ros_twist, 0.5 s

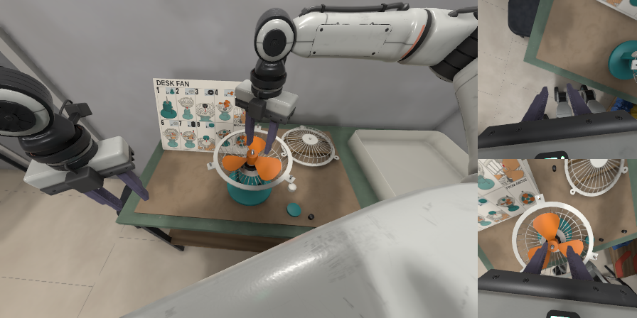R 421 -197 245, 1 -1 -100, -82 -57 0, 49. L 387 156 221, 0 0 -100, 7 -100 0, 49. Base. Head -21 51. Camera 141 -27 580, 58 -22 -78, -36 -93 0

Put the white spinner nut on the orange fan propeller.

right_twist: {linear: {x: -0.086, y: -0.163, z: 0.013}, angular: {x: -0.04, y: -0.06, z: 1.63}}
right_gripper: {position: 0.043}
left_twist: {linear: {x: 0.000, y: 0.000, z: 0.000}, angular: {x: 0.00, y: 0.00, z: 0.00}}
left_gripper: {position: 0.049}
cmd_vel: {linear: {x: 0.000, y: 0.000}, angular: {z: 0.000}}
head: {pan: 0.00, tilt: 0.00}
